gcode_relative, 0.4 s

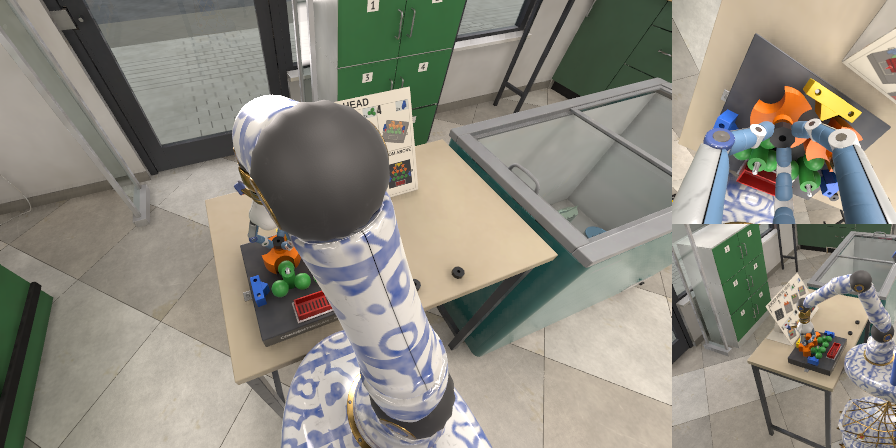R 446 100 120, 0 0 -100, 4 -100 0, 21, tips 0 -21 145, 17 8 145, -15 9 144. Base. Head -21 51. Camera 12 124 693, 59 -22 -78, -35 -94 0

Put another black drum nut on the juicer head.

G91 G1 X-1.5 Y1.3 Z0.0 A-0.1 B0.0 C-41.1 S6.5
M100 (thumb) 0.0 -13.7 9.8
M100 (index) 14.3 8.3 12.1
M100 (middle) -12.4 10.7 13.1
